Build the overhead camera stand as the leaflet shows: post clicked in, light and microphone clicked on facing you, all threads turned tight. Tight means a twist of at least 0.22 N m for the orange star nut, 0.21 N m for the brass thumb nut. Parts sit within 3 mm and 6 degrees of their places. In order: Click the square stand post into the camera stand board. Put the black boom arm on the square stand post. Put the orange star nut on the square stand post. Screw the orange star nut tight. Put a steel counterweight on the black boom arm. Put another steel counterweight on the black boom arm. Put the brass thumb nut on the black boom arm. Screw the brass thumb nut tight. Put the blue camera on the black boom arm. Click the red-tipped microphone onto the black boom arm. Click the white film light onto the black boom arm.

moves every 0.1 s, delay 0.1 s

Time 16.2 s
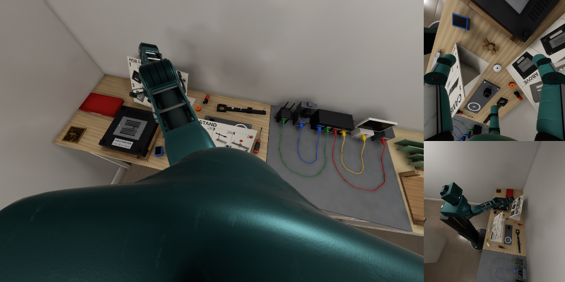C566 R438643360500600500517500599148t500416653i573542653m427542653e467565321

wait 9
R501500501500501500500
R507500504499507500500t500506500i495497500m505497500
R515500509499514499500t500512500i490494500m510494500
R521500513498520499500t500511500i490494500m510494500
R517500510499516500500t500509500i491495500m509495500
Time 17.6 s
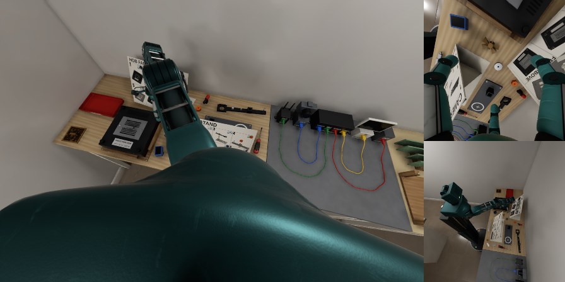C566 R441644362501600499526501597139t500422653i567539653m433539653e470566322

Rt500506500i491495500m509495500
Rt500505500i491495500m509495500
Rt500505500i491495500m509495500
Rt500507500i491495500m509495500
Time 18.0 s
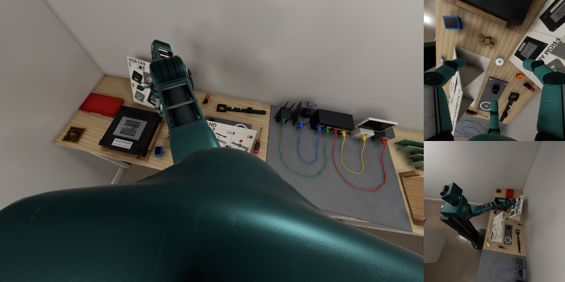C566 R445644365500600498539502592114t500432653i556532653m444532653e473565323

Rt500508500i491495500m509495500
Rt500508500i490494500m510494500
Rt500508500i490494500m510494500
Rt500508500i490494500m510494500
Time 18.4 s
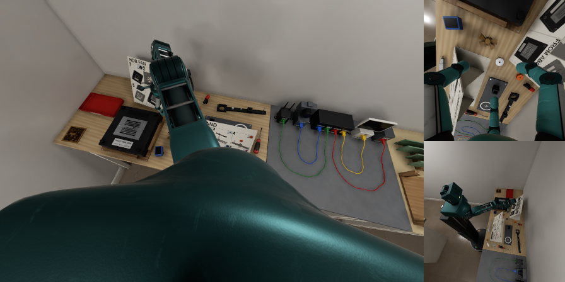C566 R445644365501600498539502592092t500441653i545526653m455526653e473565323

Rt500508500i490494500m510494500
Rt500509500i495497500m505497500
Rt500512500i495497500m505497500
Rt500512500i496498500m504498500
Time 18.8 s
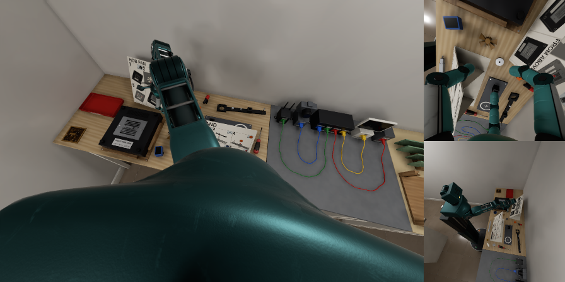C566 R445644365501600498539502592068t500451653i534520653m466520653e473565323

R501500501t500504499i492496498m508496498
R502499504501501500500t500516495i477487491m523487491
R504498510503503500500t500504499i497498499m503498499
R506497516505504500500t500513497i490494496m510494496
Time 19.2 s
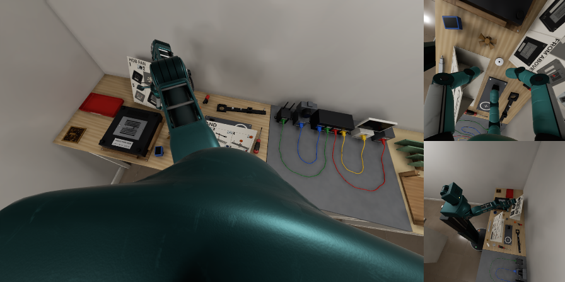C566 R445643365501600499540501592045t500463652i525514651m475514651e473565323

R509497522507506500500t500495502i512507504m488507504
R512495527508508500500e511517500
R515492532510509500500e513520499
R519490534512510501500e514522501
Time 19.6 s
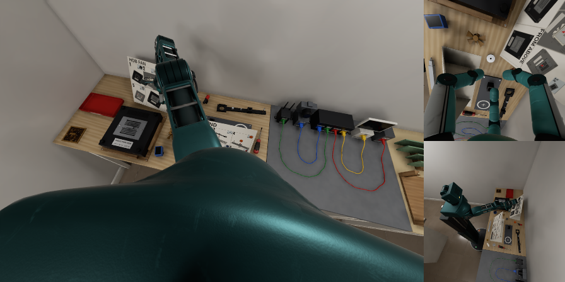C566 R449642374501600507547493588045t500467652i526515651m474515651e477569324

R523487536513512501500e516519500
R526484535514513501500
R529482533514514501500
R532480530515514501500
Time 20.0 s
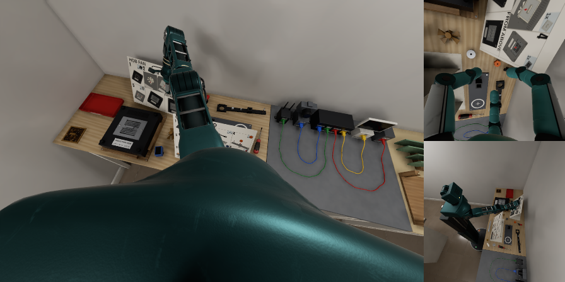C566 R458636389502597525561479576053t500465652i530517652m470517652e483577324

R533478527515514502500
R534476522515514502500
R534476517514514502500
R533477512513513502500
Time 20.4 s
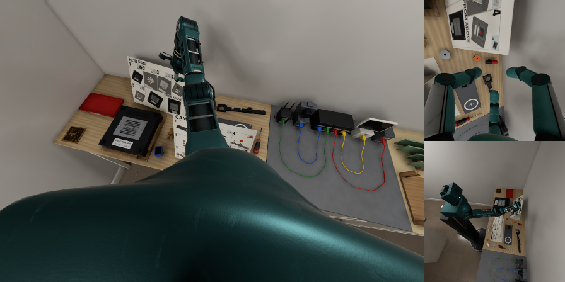C566 R471627401507590543576467557053t500465652i530517652m470517652e491586323

R530478509512512502500
R528479505511511502500
R524482503509510501500
R520485501508508501500
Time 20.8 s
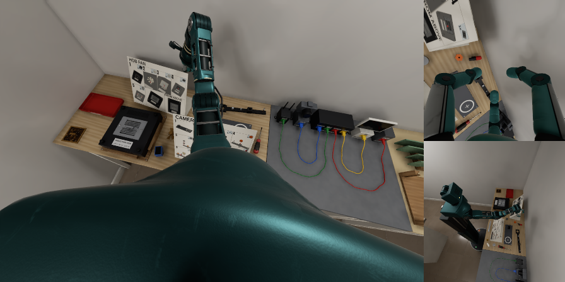C566 R485617405513582556585461536053t500465652i530517652m470517652e497593320

R515489500506506501500
R510492499504504501500
R505496499
R502499500
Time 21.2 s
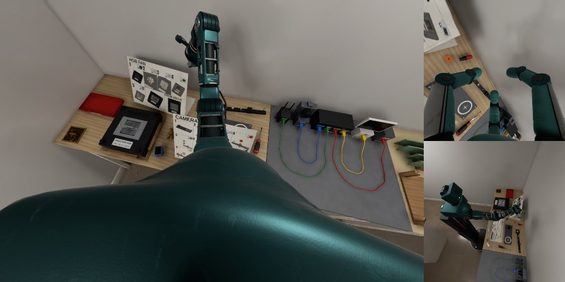C566 R491612405517576562588460524053t500465652i530517652m470517652e499597318

hold
hold
hold
R509501495499504502500
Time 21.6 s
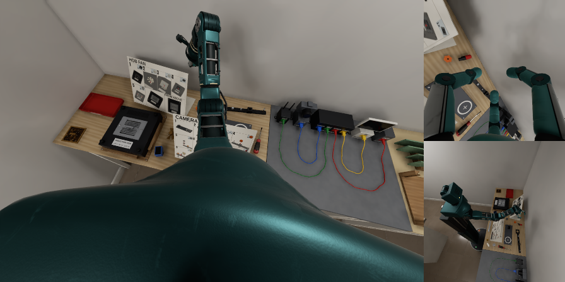C566 R492612405517576562589460524053t500465652i530517652m470517652e500597318

R520502490498508505500
R532504484497513508500
R539505480496517510500
R547506476495520512500
